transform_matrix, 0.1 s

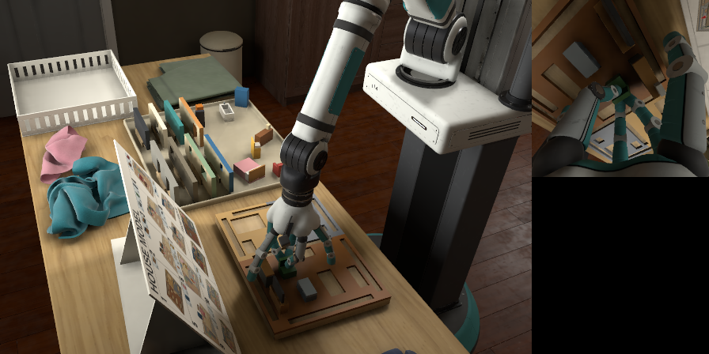R 535 246 58, 10 6 -99, -2 -100 -6, 6, tips 0 -11 146, 90 -29 145, 7 9 147, -7 9 147, -89 -29 145. Base. Camera 920 954 867, -34 -73 -60, -92 40 3
matrix: 0.995 -0.017 0.100 0.535 -0.023 -0.998 0.059 0.246 0.099 -0.061 -0.993 0.058; gripper: 0.006; thumb: 0.000 -0.011 0.146; index: 0.090 -0.029 0.145; middle: 0.007 0.009 0.147; ring: -0.007 0.009 0.147; little: -0.089 -0.029 0.145
base: 0.000 0.000 0.000

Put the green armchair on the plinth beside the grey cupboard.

matrix: 0.995 -0.017 0.100 0.536 -0.023 -0.998 0.059 0.245 0.099 -0.061 -0.993 0.056; gripper: 0.000; thumb: 0.000 -0.001 0.141; middle: 0.001 0.002 0.141; ring: -0.001 0.001 0.142
